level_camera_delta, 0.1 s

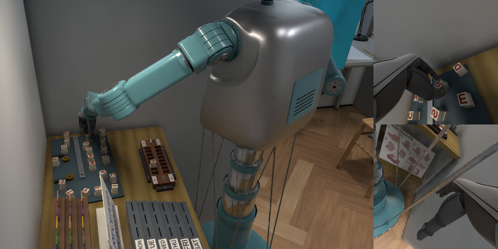R 279 874 1328, 15 99 -1, -98 15 9, 96, tips 15 -12 123, 21 106 124, 4 106 125. L -342 826 1208, 0 100 -1, 65 0 -76, 14, tips 15 -26 125, 16 -68 125, 6 -43 74. Base. Camera 869, 4 53 85, 100 -7 0

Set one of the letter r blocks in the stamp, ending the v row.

R500500500 L501505500500500500499t500500500i500501500m500500500 B500500500
